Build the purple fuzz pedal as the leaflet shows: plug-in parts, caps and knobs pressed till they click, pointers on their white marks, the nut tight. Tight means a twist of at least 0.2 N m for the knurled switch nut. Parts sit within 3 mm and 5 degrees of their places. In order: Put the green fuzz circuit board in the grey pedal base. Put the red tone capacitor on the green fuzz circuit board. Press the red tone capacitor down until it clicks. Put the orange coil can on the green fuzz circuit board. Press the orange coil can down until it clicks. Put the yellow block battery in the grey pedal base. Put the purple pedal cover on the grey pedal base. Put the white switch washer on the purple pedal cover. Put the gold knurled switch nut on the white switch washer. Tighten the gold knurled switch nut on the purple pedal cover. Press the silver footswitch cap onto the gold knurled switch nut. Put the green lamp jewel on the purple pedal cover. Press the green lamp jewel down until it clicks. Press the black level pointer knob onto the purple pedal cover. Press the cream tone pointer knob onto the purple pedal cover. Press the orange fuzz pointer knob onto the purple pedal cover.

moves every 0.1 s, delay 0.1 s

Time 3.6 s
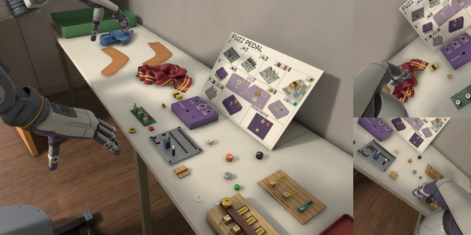C537 R452594346500600500585500552096t515488623i521606624m504606625r487607622l472604602e366535284 L445576470500600500415500448096t515512623i521394624m504394625r487393622l472396602e361559503

hold
B504500496
B515500486
B530500472
B544501459
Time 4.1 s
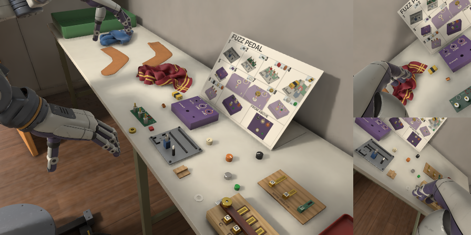C537 R454593343500600500587500549096t515488623i521606624m504606625r487607622l472604602e367535285 L451575467501600500413501451096t515512623i521394624m504394625r487393622l472396602e370559504

B554503450
B559505445
B560506444
B557508447
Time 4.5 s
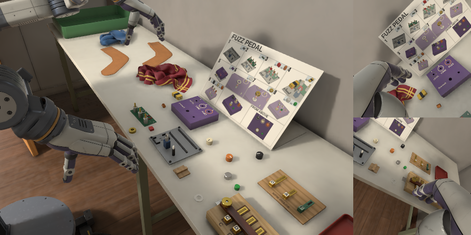C537 R465594335500600500594500535096t515488623i521606624m504606625r487607622l472604602e368535290 L481576457500600500406500465096t515512623i521394624m504394625r487393622l472396602e406559506

B549510453
B538510462
B524507475
hold
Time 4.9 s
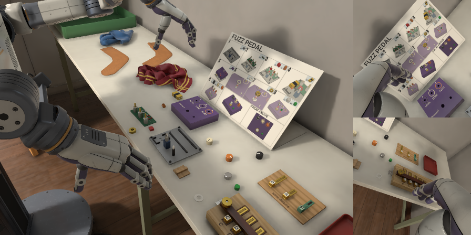C537 R470594329500600500597500524096t515488623i521606624m504606625r487607622l472604602e369535296 L501577449499600500403499476096t515512623i521394624m504394625r487393622l472396602e430559506

hold
hold
hold
hold
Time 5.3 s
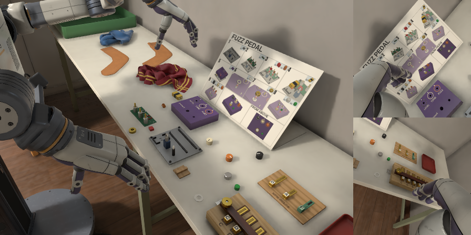C537 R469594328500600500597500524096t515488623i521606624m504606625r487607622l472604602e369535296 L499576448500600500403500476096t515512623i521394624m504394625r487393622l472396602e431559506

hold
hold
hold
hold
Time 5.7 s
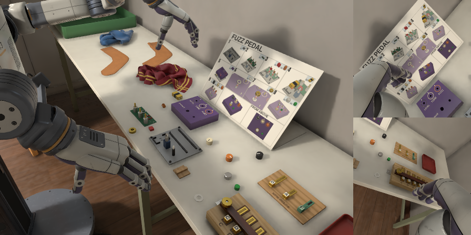C537 R469594329500600500597500524096t515488623i521606624m504606625r487607622l472604602e369535296 L500576449500600500403500476096t515512623i521394624m504394625r487393622l472396602e430559506

R501501501
R502504505500499501500e504506497
R503507509501497502500e509512494
R504510513501496502500e513518492
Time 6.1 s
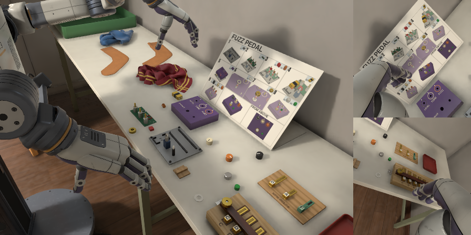C537 R470596331498600501597501525096t515488623i521606624m504606625r487607622l472604602e371538295 L500576449500600500403500476096t515512623i521394624m504394625r487393622l472396602e431559506

R506512518501495502500e518523490
R507515524501494503500e525529490
R509515528501493503500e529535490
R510515532501492503500e534537493
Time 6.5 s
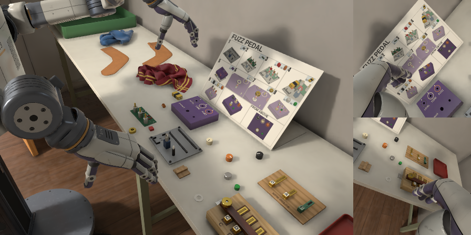C537 R472601340495600502594504533096t515488623i521606624m504606625r487607622l472604602e380549291 L500576449500600500403500476096t515512623i521394624m504394625r487393622l472396602e431559506

R511514536501492502500e537539496
R511513539500492502500e542542500
R512509542500492500500e543543504
R512506543500492499500e544541509
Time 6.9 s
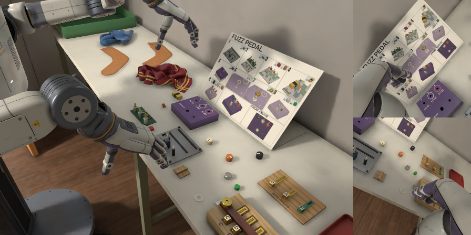C537 R477606355492600502590506544096t515488623i521606624m504606625r487607622l472604602e396566291 L500576449500600500403500476096t515512623i521394624m504394625r487393622l472396602e431559506

R511504544500493499500e544540514
R510500544499494498500e544535518
R509497542499495497500e541531521
R508495539499496497500
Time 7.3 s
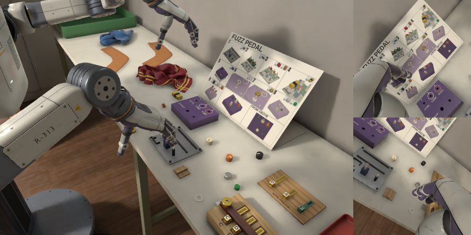C537 R481606372495600500586504551096t515488623i521606624m504606625r487607622l472604602e413580297 L500576449500600500403500476096t515512623i521394624m504394625r487393622l472396602e431559506

R506494535500497497500
R505494530500497497500e528518522
R503494524500498498500e523515520
R502495519500499498500
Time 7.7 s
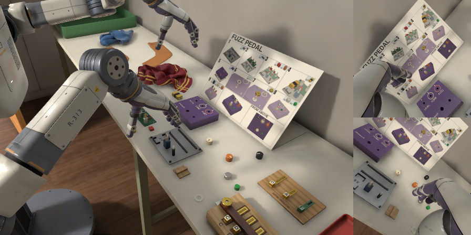C537 R484604385498600500584502555096t515488623i521606624m504606625r487607622l472604602e425588306 L500576449500600500403500476096t515512623i521394624m504394625r487393622l472396602e431559506

R501496512
R500499506
hold
R500500500
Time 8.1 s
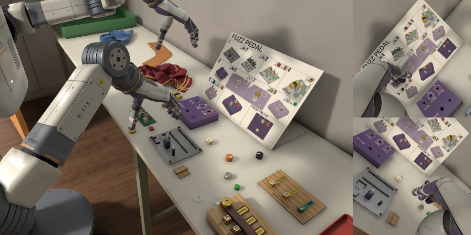C537 R484603388500600500584501555096t515488623i521606624m504606625r487607622l472604602e428589309 L500576449500600500403500476096t515512623i521394624m504394625r487393622l472396602e431559506

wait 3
Ri501500500r500492501l500499501
Ri502500500m501500500r500462496l502480507
Rm502500500r502437471l505448498
Ri502500500m502500500r502448450l507438471
Rr502475452l505460452
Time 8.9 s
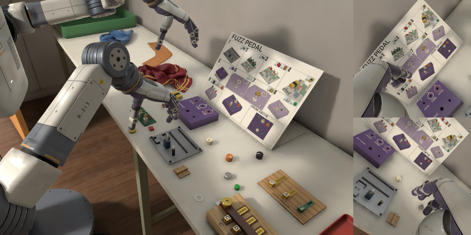C537 R484603388500600500584501555096t515488623i523605624m505606625r488552605l475564607e428589309 L500576449500600500403500476096t515512623i521394624m504394625r487393622l472396602e431559506

Rr501496474l502487464
Rl500500483
Rl500501496
R499502505500494500500t500511501i500485501m500488500r500500499l500501497 L495501507500502500500
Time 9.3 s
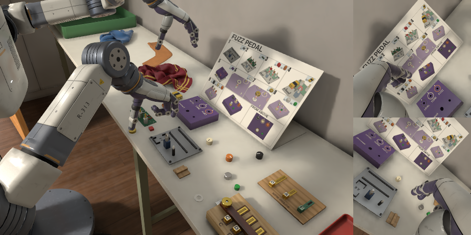C537 R484603388500600500584501555096t515488623i524605624m506606625r490540568l478538563e428589309 L500576449500600500403500476096t515512623i521394624m504394625r487393622l472396602e431559506

R497506513500486500500t500512501 L487503519500504500500
R494510523500477500500t500514501i500488500m500488500r500500499 L478505534500508500500
R492513530500471500500t500512500i500489500m500488500 L470507546500511500500
R492515533500467500500t500512500i500488500m500488500 L464508554500512500500
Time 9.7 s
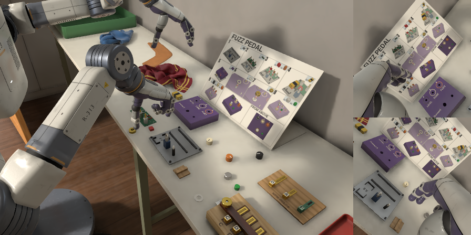C537 R482606394500600500569501572074t515502624i524589625m506593625r490540566l478539560e431592312 L494577458500600500401500484096t515512623i521394624m504394625r487393622l472396602e425564521

R492516533500466500500t500512500i500488500m500488500 L462509556500513501500e461518562
R491516533501466500500t500511500i500488500m500488500 L460509558500514501500e455518560
R491515533501467500500t500510500i500495500m500488500 L460508558500514501500e450516554
R491516533500466500500t500509500i500495500m500495500 L460509558499514501500e444515550
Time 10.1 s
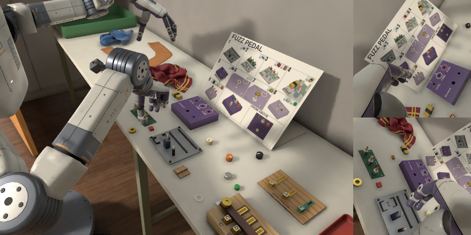C537 R479612408500600500528500596044t515516625i524574626m506577625r490540566l478539560e438598322 L478581480501600500400501503096t515512623i521394624m504394625r487393622l472396602e408571545

R492515533500466500500t500503500m500496500 L461509558499514501500
R492515533500465500500t500503500 L460509559500514501500
R491515533500466500500t500504499i499496499m500495499r500500499l501500499 L461508558500514500500
R491516533500466500500t500501500i500499500m500499500r500501500l501500500 L461508557500514500500
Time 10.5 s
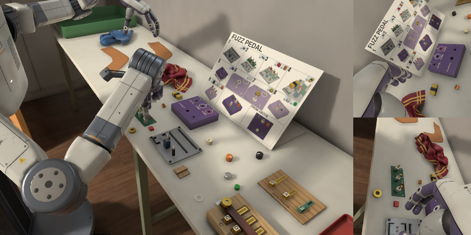C537 R475618421500600500480500598033t515522625i524570626m506571625r490540566l478539560e446603337 L462585504500600500402500522096t515512623i521394624m504394625r487393622l472396602e382576561

R491515533500466500500 L461509557500514500500
R492515533500466500500 L461509557500513501500
R492515533500466500500i500501500 L461509557500513501500
R492516533501466500500 L464508553500513500500
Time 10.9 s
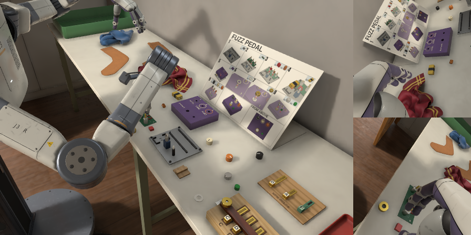C537 R472625435500600500437500578032t515523624i524570626m506570625r490541566l479539560e452604356 L446588527500600500408500540096t515512623i521394624m504394625r487393622l472396602e354575567

R491515533501467499500 L470506544500511500500
R491516533500466499500e510486547 L480504530500507500500
R491516533500466500500e511477549 L490502515
R492518532500467500500e509472549
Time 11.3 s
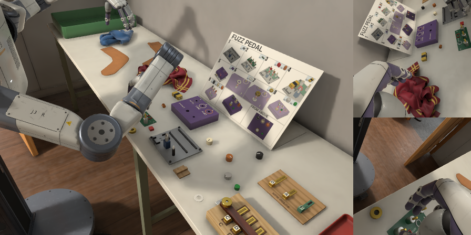C537 R468631448500600500408500540032t515523625i524570625m506570625r490541566l479539560e456599375 L435590543501600500415501552096t515512623i521394624m504394625r487393622l472396602e341572567

R492521532500467500500e503472550
R494526526500473499500e499481546
R496531518500482499500e494497533
R498531509501490500500e493508519
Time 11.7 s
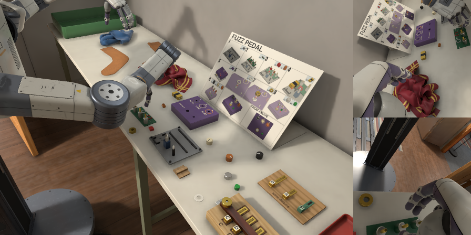C537 R465641460500600500400500499032t515523625i524570625m506570625r490541566l479539560e456592393 L435590544500600500415500552096t515512623i521394624m504394625r487393622l472396602e341572567

R499525503501496500500
R500516500
R500507500
hold
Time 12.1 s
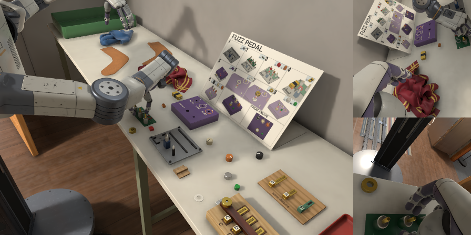C537 R465650461500600500400500494032t515523625i524570625m506570625r490541566l479539560e454595396 L435590543500600500415500552096t515512623i521394624m504394625r487393622l472396602e341572567

hold
R500500500
Rt500506500i500495500m500495500
R500501499
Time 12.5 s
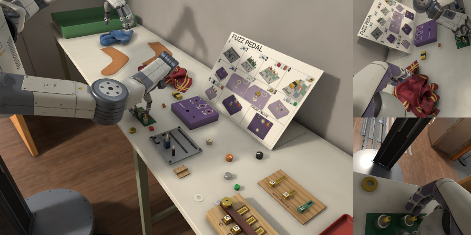C537 R465650462500600500400500494030t515524625i524569625m506569625r490541566l479539560e454595396 L435590543500600500415500552096t515512623i521394624m504394625r487393622l472396602e341572567

R499502498t500506500i500495500m500495500
Rt500505500i500494500m500495500
Rt500504500i500495500m500495500
Rt500505500i500494500m500495500
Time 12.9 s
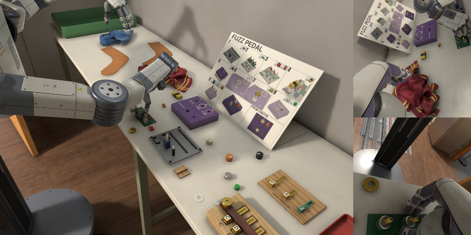C537 R465650461500600500400500494017t515530625i524563626m506563626r490541566l479539560e454595395 L435590543500600500415500552096t515512623i521394624m504394625r487393622l472396602e341572567

Rt500505500i500494500m500495500
Rt500500499i500494500m500499500
R500500500500499500500t500503499i500498499m500498499
Rt501510497i499497498m500495497r500500499l500500499
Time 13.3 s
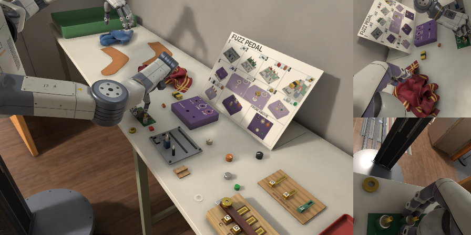C537 R465650461500600500400500493012t515531625i524557626m506560626r490541566l479539560e454595395 L435590543500600500415500552096t515512623i521394624m504394625r487393622l472396602e341572567

Rt502518495i498495498m500493497r500500497l500500497
Rt501516495
R500498500500501500500t501514496i499494498r500500497l501500497
R502490499500505500500r500500497l501501497
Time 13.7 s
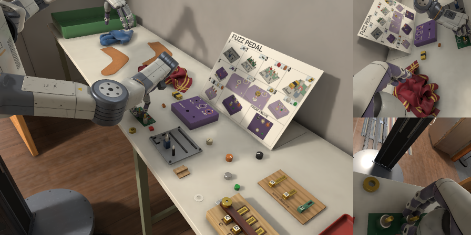C537 R465650461500600500400500493010t515534624i524558626m506560626r490540563l479539557e454595395 L435590543500600500415500552096t515512623i521394624m504394625r487393622l472396602e341572567

R505481496500511500500t501513496r500500497
R511481490500524500500r500500497l500500498
R517488485500536500500r500500497l500500498e507501457
R522494481500545500500t501514496i498494498m500492497l500500498e505504447
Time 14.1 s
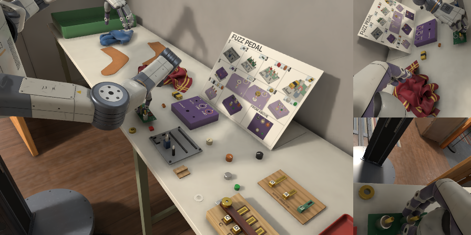C537 R469644458501600500403501524009t515534624i524557625m506560626r490540559l479540554e457595385 L435590544500600500415500552096t515512623i521394624m504394625r487393622l472396602e341572567

R523496481500548500500t501515495i498493497r500501497l500501498e501505443
R523497480500549500500t501517494i498492497m499491496e498506444
R522497481501549500500t502519493i498491497m499490495l500501499e495504446
R522496481501549500500r499501499l500501499
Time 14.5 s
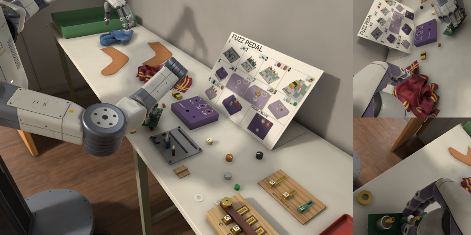C537 R478642450501600499439501579009t515535624i524557625m506560626r490541557l479541551e456596363 L435590543500600500415500552096t515512623i521394624m504394625r487393622l472396602e341572567

R522497481501549500500
R523497481501549500500r499502499
R523497481501549500500
R523497481500549500500
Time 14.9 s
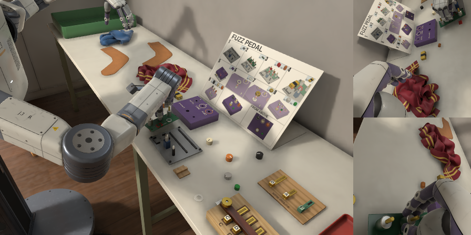C537 R487641442500600500504500600009t515535624i524557625m506560625r490543556l478542551e452596345 L435590543500600500415500552096t515512623i521394624m504394625r487393622l472396602e341572567

R522496481500549500500
R522496481500549500500e496493485
R522497482501550500500e498496493
R522497482500549500500
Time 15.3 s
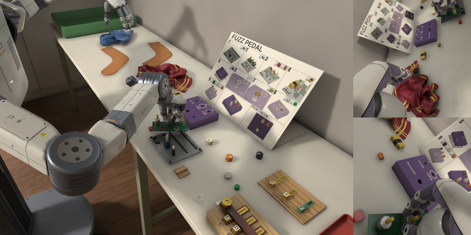C537 R496640435500600500566500576009t515535624i524557625m506560625r489543556l478542551e450593339 L435590543500600500415500552096t515512623i521394624m504394625r487393622l472396602e341572567

R523497481500549500500
R522498482500547500500
R520501484499544500500
R515508488499534500500
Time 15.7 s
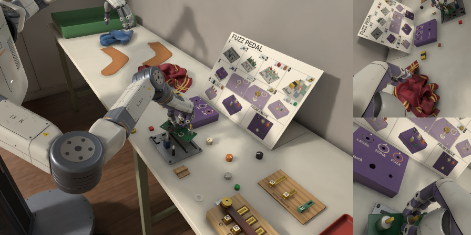C537 R505639427500600501598499520009t515535624i524557625m506560625r489543556l478542551e451596343 L435590543500600500415500552096t515512623i521394624m504394625r487393622l472396602e341572567

R509514492499522500500
R504513496499511501500
hold
hold
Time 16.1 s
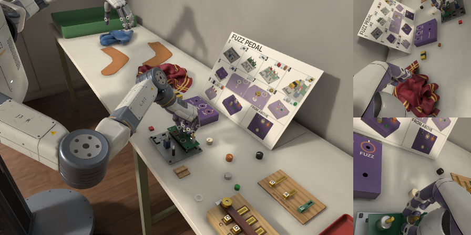C537 R508643425500600501600500500009t515535624i524557625m506560625r489543556l478542551e452598347 L435590543500600500415500552096t515512623i521394624m504394625r487393622l472396602e341572567

hold
hold
hold
R500501500500501499500
R499503500500502499500e501498500
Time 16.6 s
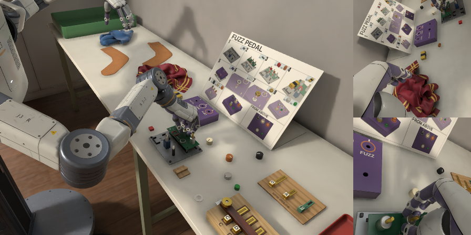C537 R508643425500600500600500500009t515535624i524557625m506560625r489543556l478542551e452598347 L435590543500600500415500552096t515512623i521394624m504394625r487393622l472396602e341572567

R499504500499502499500
R499503500499502499500
R500504500
R500504500
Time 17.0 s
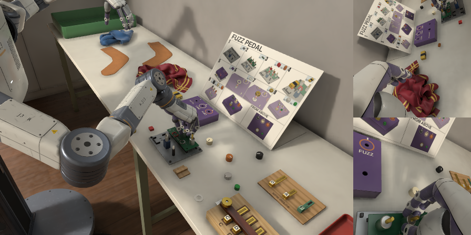C537 R507644425501600499600498497009t515535624i524557625m506560625r489543556l478542551e452598347 L435590543500600500415500552096t515512623i521394624m504394625r487393622l472396602e341572567

R500504500
R500504500
R500505500
R500505500
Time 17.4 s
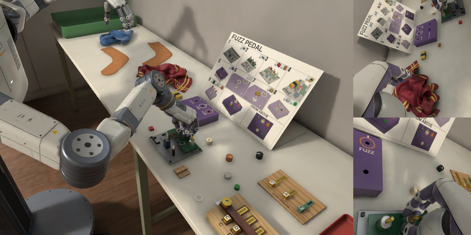C537 R507646425502600499600498497009t515535624i524557625m506559625r489543556l478542551e452599348 L435590543500600500415500552096t515512623i521394624m504394625r487393622l472396602e341572567

R500504500
R500503500
hold
R500502500
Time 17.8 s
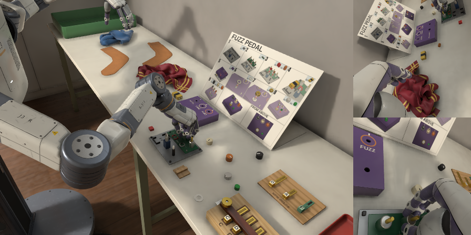C537 R507647425502600500600498497009t515535624i524557625m506559625r489543556l478542551e452599348 L435590543500600500415500552096t515512623i521394624m504394625r487393622l472396602e341572567

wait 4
L501500499
L501501499500501500500
Re500500500 Le504507500
L500501500
Le503508499
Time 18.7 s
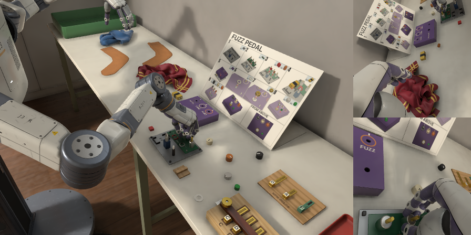C537 R507647425502600500600498497009t515535624i524557625m506559625r489543556l478542551e452599348 L435590543501600500415500553096t515512623i521394624m504394625r487393622l472396602e342574567

L500500501
hold
L500500500500499500500
hold
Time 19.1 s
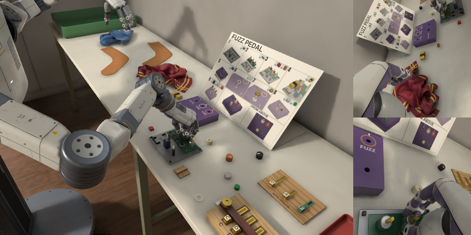C537 R507647425502600499600498497009t515535624i524557625m506559625r489543556l478542551e452599348 L435591543500600500415500553096t515512623i521394624m504394625r487393622l472396602e342575567

hold
Rt502517494
Rt501510497i499495498m500495498
R500500500t500501500i500499500m500499500
Rt500498500i500502500m500502500
R500499500t500496500i500504500m500504500
R500495500t500495500i500508500m500506500r500499502l500499501
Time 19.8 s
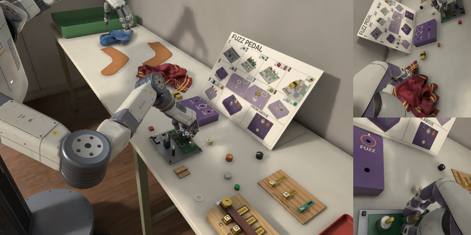C537 R507647425502600499600498497013t515532625i524559626m506561626r489543556l478542551e452599348 L435591543500600500415500552096t515512623i521394624m504394625r487393622l472396602e342575567

R500487500t500495500i500508500m500506500r500498504l500499504
R498478500t500498500i500504500m500502500r501497505l500499503
R494470501r500499506l501499505
R489473502i500499500
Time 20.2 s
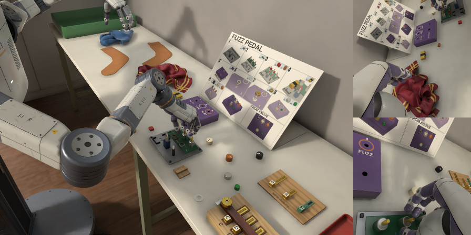C537 R507641425502600499600498497024t515528624i524566626m506567626r490540560l478540554e453597347 L435591543500600500415500552096t515512623i521394624m504394625r487393622l472396602e342575567

R483487504r500500504l500500503
R482499505500500500500l500500502
R489502503r500500502
Rr500500501
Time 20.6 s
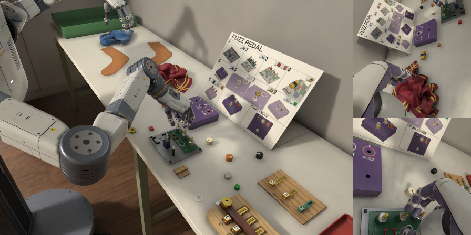C537 R501636427502600500600498497023t515528624i524566626m506566626r490540565l478540558e453596347 L435591543500600500415500552096t515512623i521394624m504394625r487393622l472396602e342575567

Rl501500501
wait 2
Rt500496501i500505501m500497498
Rt500485502i498518502m499485487
Rt500471501i498531501m499479470
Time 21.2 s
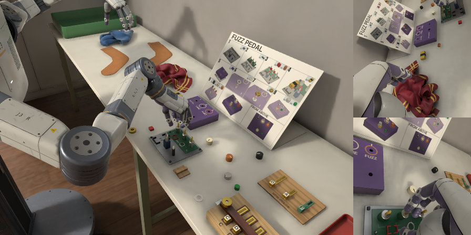C537 R500636427502600500600498497025t515526625i524569626m506564624r490540566l479540559e453596347 L435591543500600500415500552096t515512623i521394624m504394625r487393622l472396602e342575567

Rt501468498i495530498m500483459l500499500
Rt500474497i494521496m501493466
Rt500486497i494510497m501500482
Rm501500493
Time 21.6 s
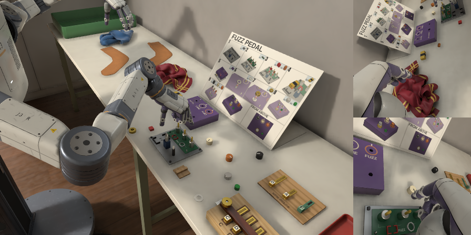C537 R500636427502600500600498497067t515490624i518602625m506543579r490540566l479539559e453596347 L435591543500600500415500552096t515512623i521394624m504394625r487393622l472396602e342575567

Rm500500497
hold
Rt500504501i499492502
R497497502502493500500t500511501i500482502
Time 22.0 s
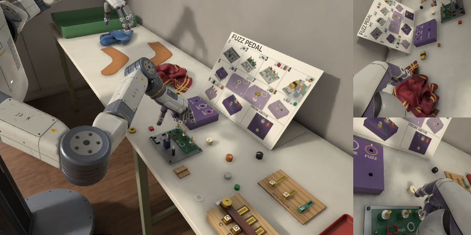C537 R500636427502600500600498497070t515489623i515604624m506544575r490540566l479539559e453596347 L435591543500600500415500552096t515512623i521394624m504394625r487393622l472396602e342575567

R494494503505485500500t500513501e495495483
R492496504507477501500t500513500i500489500e491496474 L500500500
R491499505508473502500t500512500i500489500e489498474
R490503506509471503500t500513500i500489500e488500476 Le503504501
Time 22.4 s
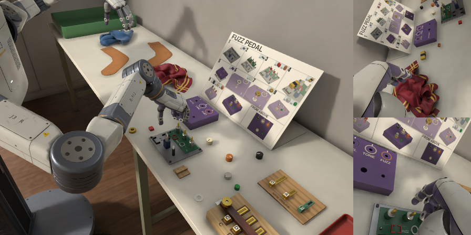C537 R497635429499600508597499525044t515505624i515585626m506544575r490540566l479539559e450595339 L435591543500600500415500552096t515512623i521394624m504394625r487393622l472396602e342574567

R491504506509471503500t500513500i500489500
R491505506508471504500t500511500i500489500
R491505506508471505500t500509500i500495500
R491505507508471506500t500498500
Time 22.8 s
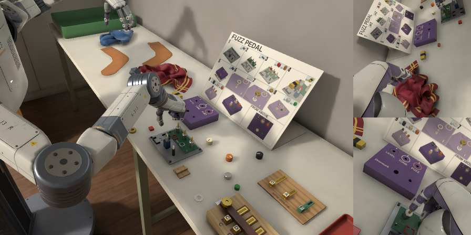C537 R493637432489598516579499561023t515520624i515572626m506544574r490540566l479539559e446595333 L435591543500600500415500552096t515512623i521394624m504394625r487393622l472396602e342575567

R492505507507471507500t500504499i500492498m500500499r500500499
R492505508506471507500t500504500i500498500m501500500r500500501
R492505508505471508500t500504500m501500500r500500501
R491506509504470508500t500502500i500498500m500500501r500501500
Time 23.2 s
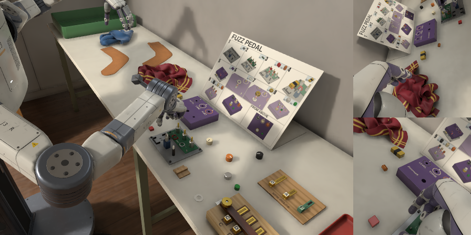C537 R489639435472595516549500587018t515523624i515569625m507543574r490540566l479539559e448597336 L435591543500600500415500552096t515512623i521394624m504394625r487393622l472396602e342576567

R491505509504470508500t500501500i499500500r500500499
R491505510503470509500
R491505510501471509500i500502500
R490505510500471509500
